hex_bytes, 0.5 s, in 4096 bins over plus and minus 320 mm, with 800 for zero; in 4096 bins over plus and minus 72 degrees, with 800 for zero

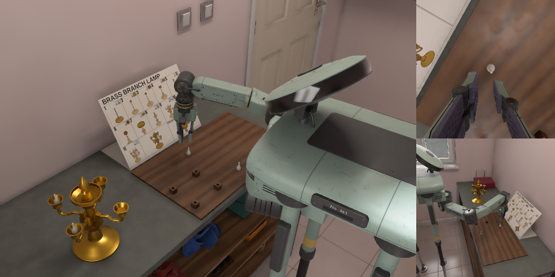R -74 982 1343, -1 100 0, 99 1 -11, 22. Base. Camera 1903, 1 59 81, 100 -2 0

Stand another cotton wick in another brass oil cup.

84582E85C800800800D11800800800
